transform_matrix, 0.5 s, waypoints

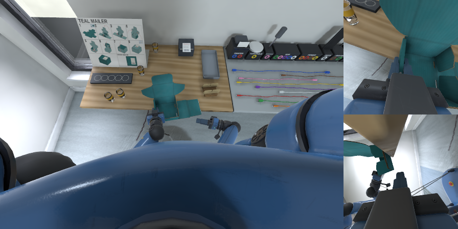R 339 -215 759, 38 91 -17, -6 -16 -99, 0. L 418 54 831, 80 3 -60, 4 -100 0, 14. Base. Camera 86 -7 1562, 37 -5 -93, -12 -99 0
right matrix: 0.925 -0.058 0.376 0.339 -0.381 -0.158 0.911 -0.215 0.007 -0.986 -0.168 0.759; gripper: 0.000
left matrix: 0.601 0.041 0.798 0.418 0.026 -0.999 0.031 0.054 0.799 0.002 -0.602 0.831; gripper: 0.014
base: 0.000 0.000 0.000

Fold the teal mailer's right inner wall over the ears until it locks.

right matrix: 0.942 -0.020 0.335 0.374 -0.332 -0.200 0.922 -0.216 0.049 -0.980 -0.195 0.784
left matrix: 0.643 0.041 0.765 0.415 0.028 -0.999 0.030 0.055 0.766 0.002 -0.643 0.831; gripper: 0.011
